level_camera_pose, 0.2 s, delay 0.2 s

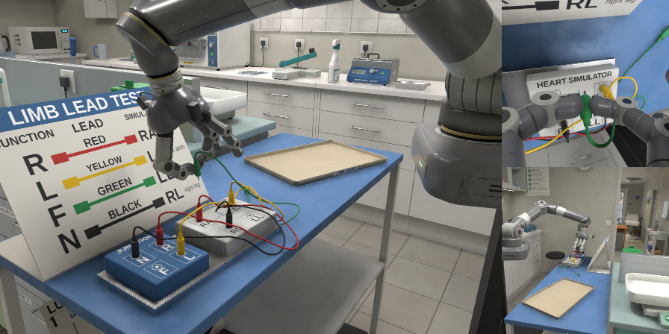R -108 276 778, 21 95 23, 63 -31 71, 5, tips 0 -14 158, 30 94 176, 0 14 160, -30 93 176. Base. Camera 409, 0 33 94, 100 -1 0
R473569445521595523563469571005t500500500i500500500m500500500r500500500 B500500500

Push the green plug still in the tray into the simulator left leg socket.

R491568441516599497590486541000t500507496i500499501m500488493r500500501
